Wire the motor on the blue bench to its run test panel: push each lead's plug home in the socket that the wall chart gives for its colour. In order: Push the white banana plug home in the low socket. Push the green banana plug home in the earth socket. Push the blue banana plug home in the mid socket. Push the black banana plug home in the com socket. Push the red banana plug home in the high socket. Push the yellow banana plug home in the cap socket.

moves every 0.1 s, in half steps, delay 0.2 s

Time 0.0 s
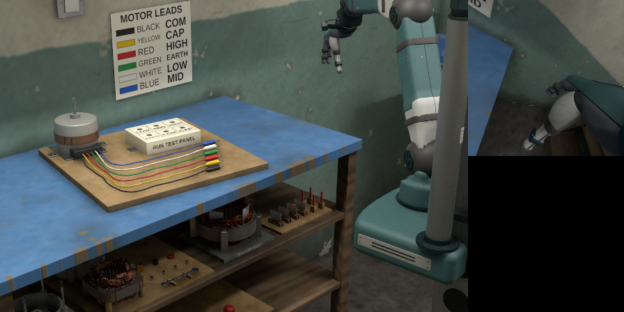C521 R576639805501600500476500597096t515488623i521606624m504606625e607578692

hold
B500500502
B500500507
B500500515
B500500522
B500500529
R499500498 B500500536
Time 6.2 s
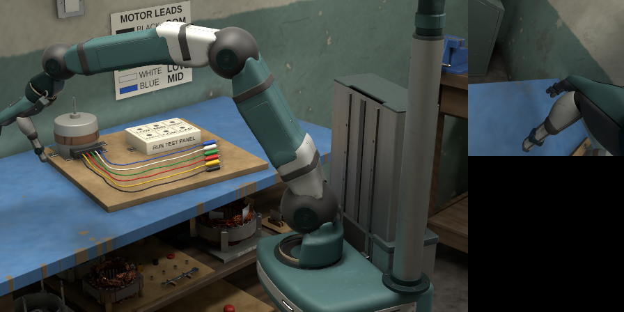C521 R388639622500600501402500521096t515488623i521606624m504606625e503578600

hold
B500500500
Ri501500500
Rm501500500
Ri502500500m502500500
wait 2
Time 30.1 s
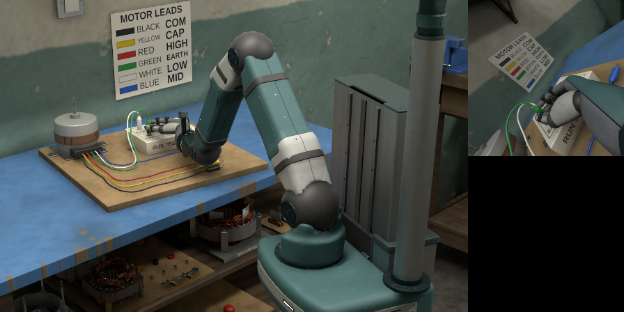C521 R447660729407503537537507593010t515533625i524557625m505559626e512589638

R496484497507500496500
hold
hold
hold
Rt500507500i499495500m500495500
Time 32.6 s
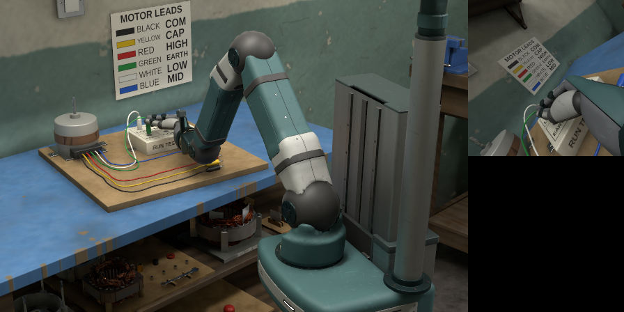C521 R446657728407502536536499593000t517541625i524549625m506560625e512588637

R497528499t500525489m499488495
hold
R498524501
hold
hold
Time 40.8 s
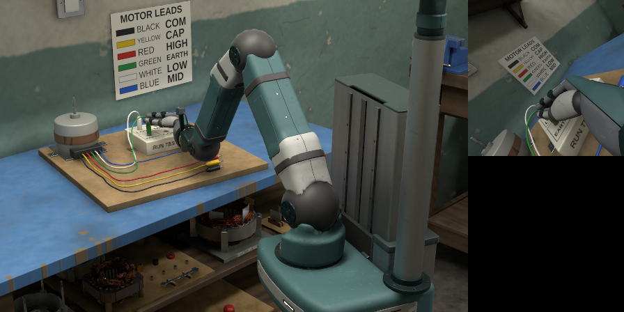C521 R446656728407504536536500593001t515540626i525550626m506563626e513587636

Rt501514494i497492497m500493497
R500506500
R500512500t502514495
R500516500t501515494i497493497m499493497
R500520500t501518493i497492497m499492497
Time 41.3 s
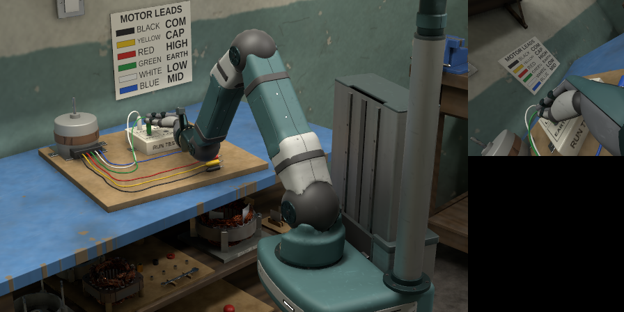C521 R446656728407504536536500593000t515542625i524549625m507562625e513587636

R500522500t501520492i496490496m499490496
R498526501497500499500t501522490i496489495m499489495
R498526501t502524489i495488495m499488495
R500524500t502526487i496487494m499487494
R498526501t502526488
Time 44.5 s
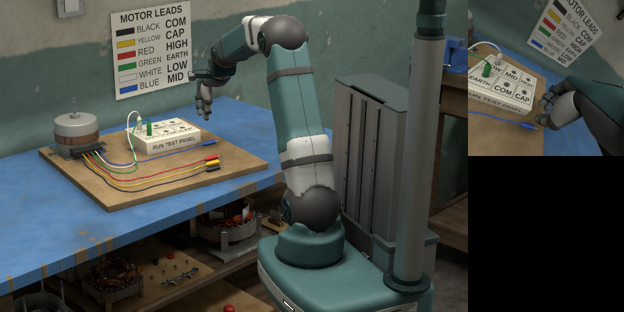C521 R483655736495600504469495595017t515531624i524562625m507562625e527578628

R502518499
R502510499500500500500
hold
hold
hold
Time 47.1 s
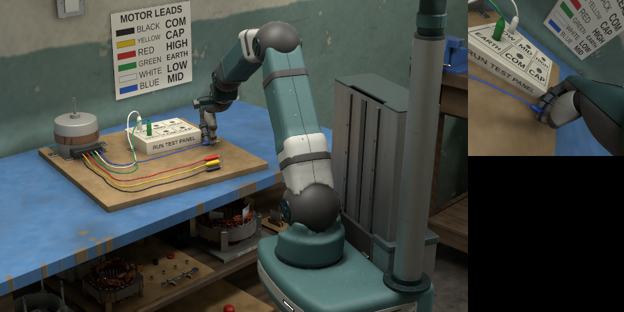C521 R486673737503600501463500593007t515534624i524556625m506558625e525583635

R505500504t500507498i499496499m500496499
R504498503500500500500t500502499i500499499m500499499
Rt500499500i501501500m500501500
R500500500t500497500i500503500m500504500
Rt500496500i500505500m500505500
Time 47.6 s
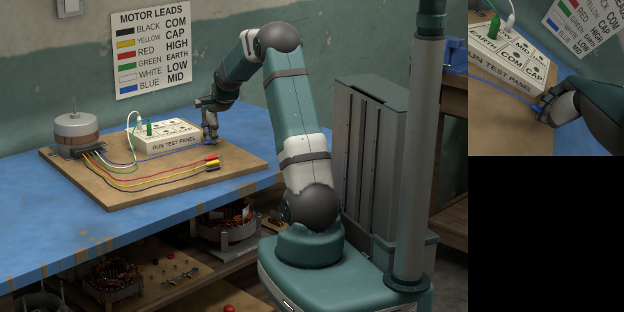C521 R487673737502600501464500593008t515534624i524556625m506558626e526583636

hold
Rt500499500i500504500
hold
hold
R499498498
R495498496
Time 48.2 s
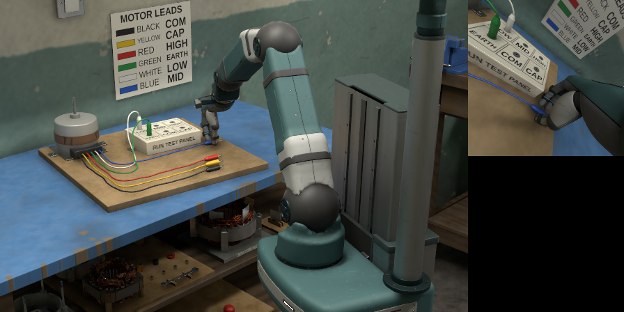C521 R487673738502600501464500593017t515530624i524562625m506563626e526583636

R493498495
R494500496500498500500
hold
hold
hold
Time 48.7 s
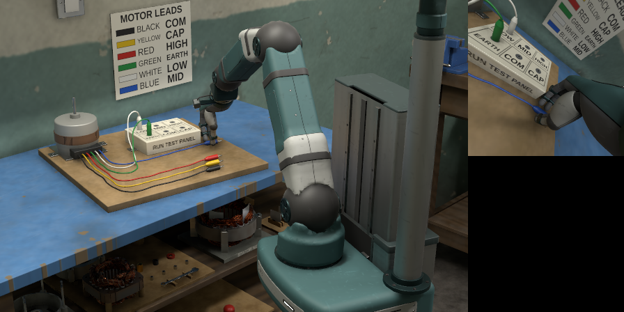C521 R486673737502600501463500593017t515530624i524563625m506563626e525583635

R500504500
R501510502t500506500i499495500m500495500
R501508502497500499500
Ri500495500m500494500
R499506503500500500500t500507500i500495500m500494500
Rt500508499i500495500m500500499
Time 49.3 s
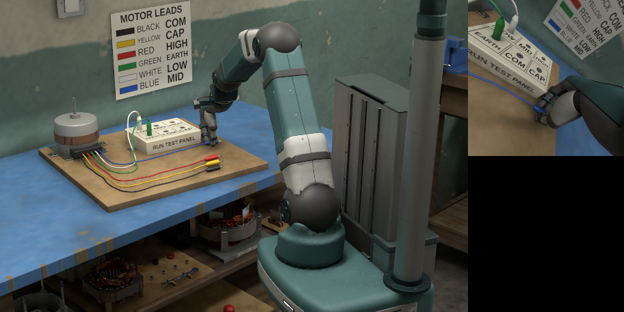C521 R486673737503600500463501593012t515532625i524559625m506559626e525583636

Rt500504499i500494500m500501499
Rt500510497i499497499m500496498
Rt501520493i498493497m500490497
Rt503530489i497490495m499487495
Rt503532487i497488494m499487494
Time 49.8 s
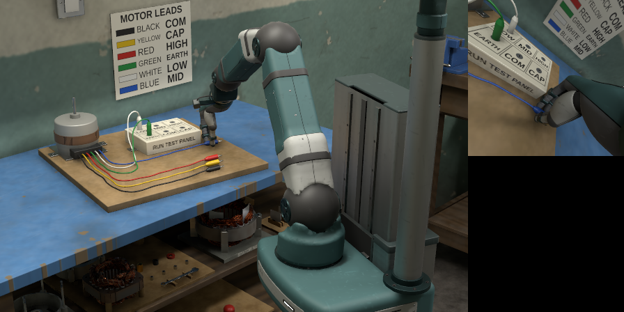C521 R486673737502600500463500593009t515532626i524555626m506557625e525583636

hold
hold
R500490500502504504500
R502472499504508507500
R502446499505512511500
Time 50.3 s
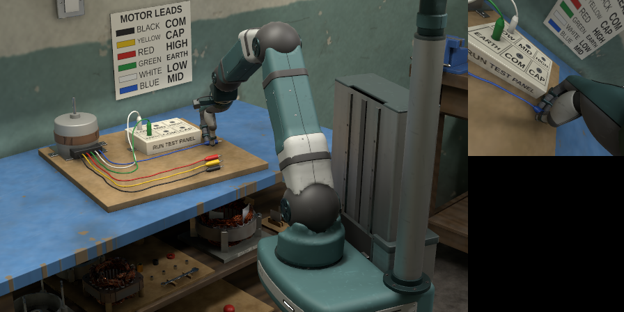C521 R486673737502600501463500593006t515534625i523555625m507556625e525583636

R500428500506518517500
R490422503510528529500
R480428506514534540500
R468454507514536549500
R456478511515536555500t503529488i498487495m498486493
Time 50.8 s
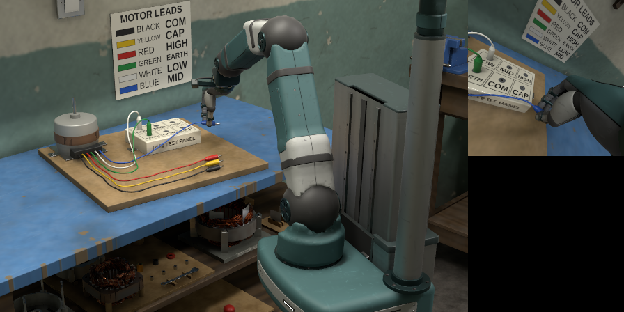C521 R484657737485598508482489598006t515535625i523556625m507556625e528579629

R451492514513532561500
R450496512512530563500
R450498512511526566500
R448498513509522567500
R448498513508518568500
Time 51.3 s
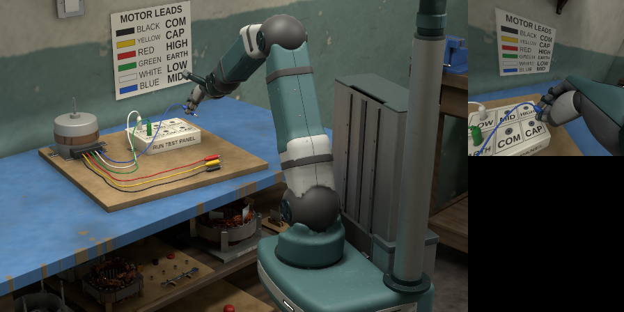C521 R471651741443576530521479595006t515535625i524556626m505556625e527577626

R449500515508514568500
R446502514507510571500
R448504513504506570500
R456520511502502557500
R467536510502500544500
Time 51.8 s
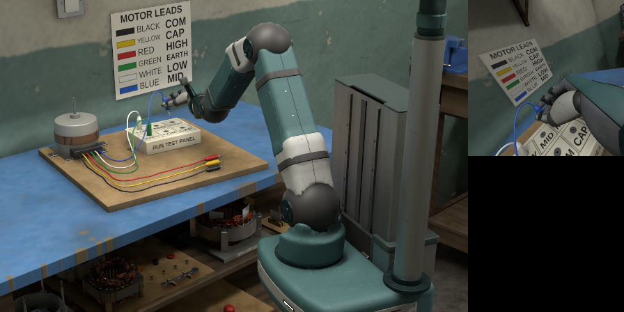C521 R456649746414528543543494590006t515535625i524556626m505556625e520583634

R483540506500500527500
R495532503
R500518500
hold
hold
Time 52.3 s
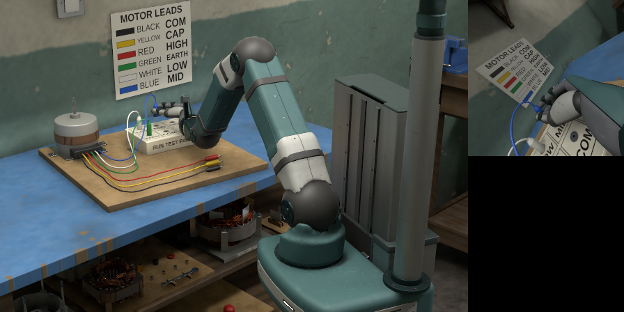C521 R450656747410503543543506590006t515535625i524556626m505556625e513593644

R499500498
hold
R500500500
hold
R500500500502500495500
R500502500504500491500
R500504500504500494500
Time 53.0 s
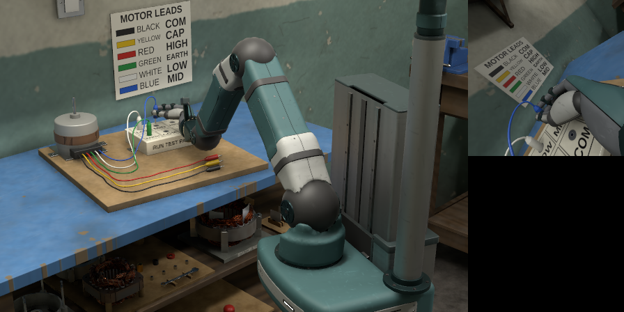C521 R450656747410503543543506590006t515535625i524556626m505556625e513593644

R500504500
R500506500
R500508500
R500508500
R500508500
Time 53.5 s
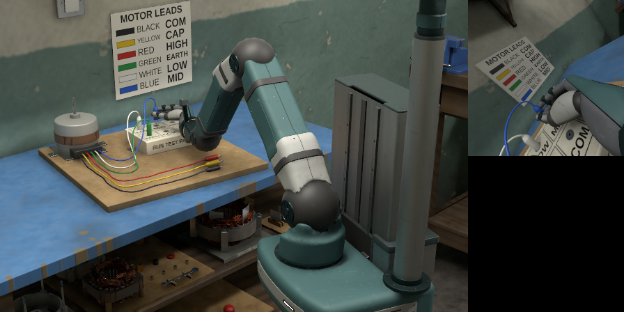C521 R450658747410506543543502590006t515535625i524556626m505556625e513594644

R499514498t502528488i497486494m500486492
R499520498499500498500
R499518498
hold
hold
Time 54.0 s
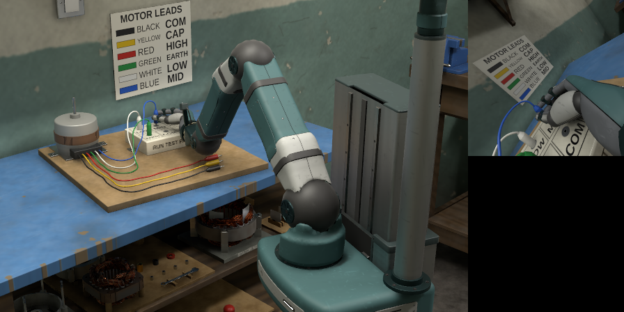C521 R450661747410506543543502590006t515535625i523556626m504556625e512595646

hold
R500502500500500500500t500514495i499493497m501493496
R500500500t499500500i500499500m500499500
R500496500t500498500i500502500m500502500
R499490498500500500500t500497500i500505500m499504500
R495482498503500501500t501495500i500507500m500507500
R494476496505498502500t501497499i500506500m501507500
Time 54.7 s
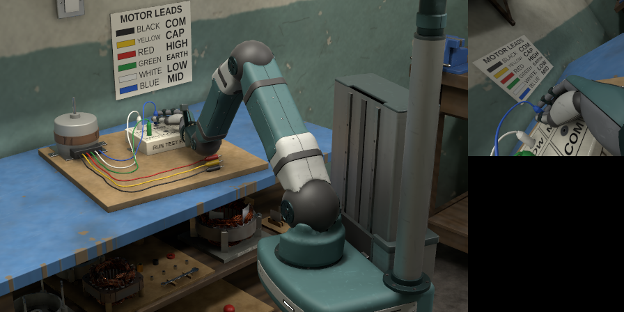C521 R450661747410506543543502590009t515532625i524557626m504557626e512595646

R494478496t500499499m502504500
R496486497i500501500m502501500
R497492499501500502500t500501500
hold
hold
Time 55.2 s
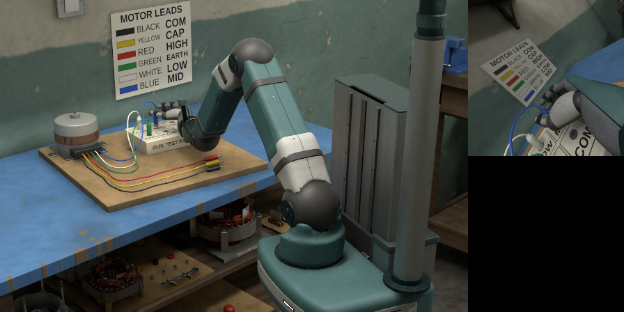C521 R449656747409504542542500591019t515529624i524564626m506564625e513594644

Rt500505500i500494500m500495500
hold
Rt500505500i500494500m500495500
Rt500505500i500494500m500500499
Rt500505500i500494500
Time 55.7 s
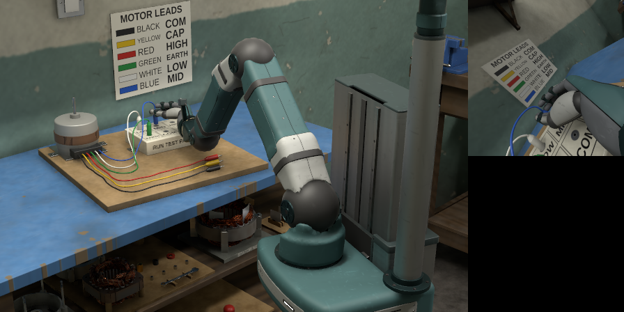C521 R448655747409504542542500591011t515534625i524559626m506560626e513594644

Rt500505500i500493500m500501500
Rt500505500i500493499
Rt500501499
Rt500509497i498493498m500495498
Rt500514495i497492497m500492497
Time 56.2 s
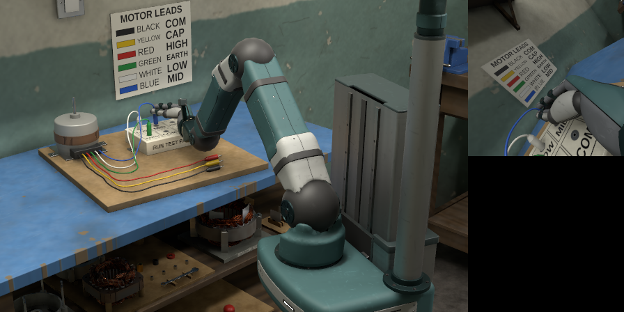C521 R448655747409504542542500591003t516538625i525552626m506561626e513594644

R499500498
R499506498
R500512500
R500516500t500515495i498492497
R500520500t501517494i498491497m499492497
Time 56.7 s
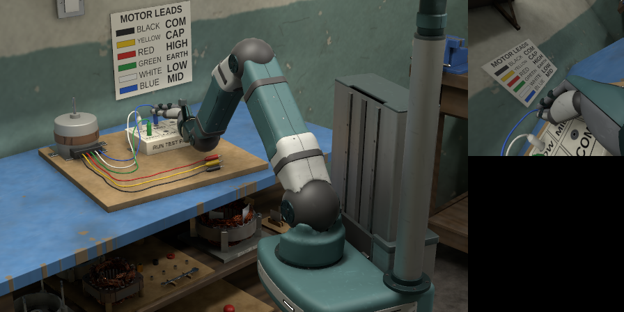C521 R448656747409503542542500591001t516539625i524550626m507560625e513594644

R500524500t500519492i497490496m499491496
R500526500t500522491i496489495m499489495
R500526500t500524490i496488495m499488495
R498522501t501526488m499487494
R497524499
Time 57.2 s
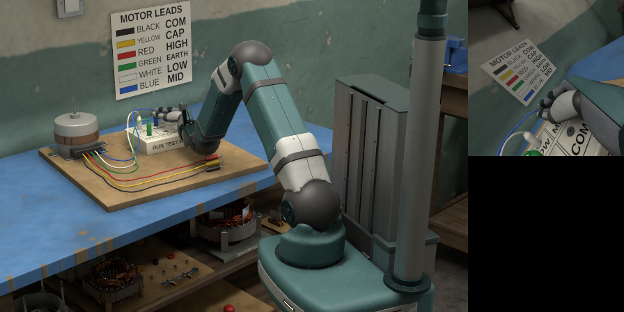C521 R449658747409502542542499591000t517540625i524549625m507560625e512595646

R497524499i495489495m498487494
hold
hold
R500514500499500498500t499523490i496491496m498488495
R502504499t498509496i498500499m499494497
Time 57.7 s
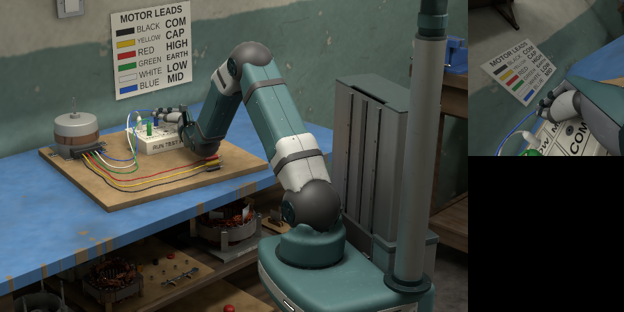C521 R449658747409502542542499591000t519541624i525548625m507560626e511596646

R512498494499502498500t497495499i499510500m500501499
R527494486t497493500m500499499
R542484472498504487500t498490501i499511500m500500499
R548472458498504470500i499506500
R544466446498500452500t499497500i499503500
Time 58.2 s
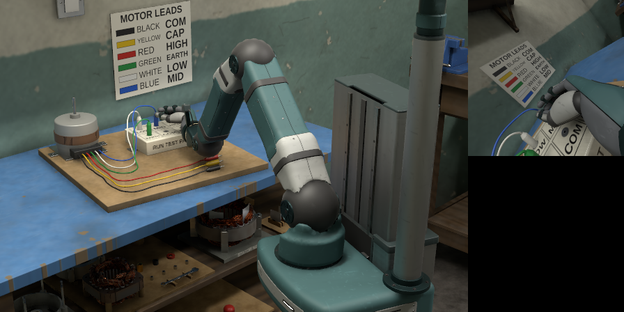C521 R452658745410503543543498590007t516537624i524558625m506561625e513594645

R541468439495496437500
R537470436494490431500i500499500
R534472435493486429500
R534476435491482430500
R535482433492478432500
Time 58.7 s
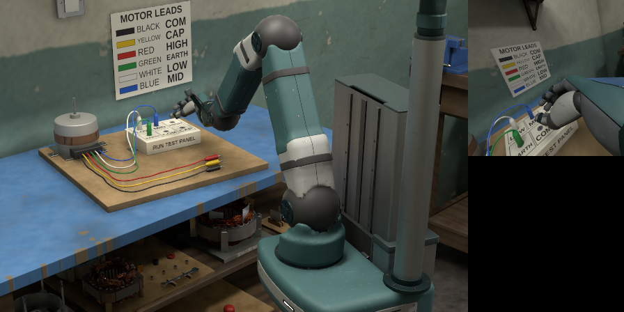C521 R463652731419542541537482591014t515532624i523562625m506562625e525578625

R536490430491474435500
R536496430490470436500
R538504429488466437500
R539510426489462438500
R538514425489458443500
